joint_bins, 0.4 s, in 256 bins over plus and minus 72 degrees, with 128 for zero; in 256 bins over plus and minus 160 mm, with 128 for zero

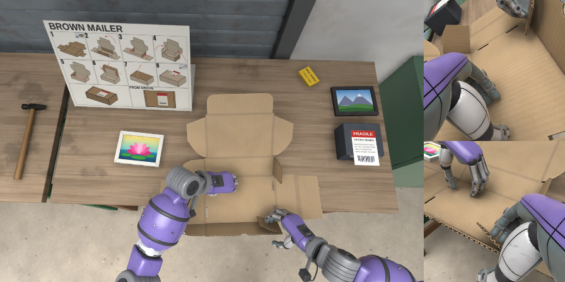R joints 73 52 -63 129 43 -60 71, 435 -43 893, -10 44 -89, 98 20 -1, 50, tips 15 15 125, 21 81 125, 4 79 125, -13 80 121. L joints 78 28 -40 78 77 -82 -50, 563 108 869, 0 2 -100, -17 98 2, 40, tips 15 -19 124, 21 -74 126, 4 -74 126, -13 -75 121. Torso joints 411. Base. Camera 444 139 1784, 30 0 -95, -1 -100 0

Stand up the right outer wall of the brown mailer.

116 144 141 126 125 144 152 133 128 128 128 128 127 129 128 128 128 128 128 128 128 128 128 128 128 128 128 127 128 128 128 128 128 128 128 128 128 128 128 128 128 128 128 128
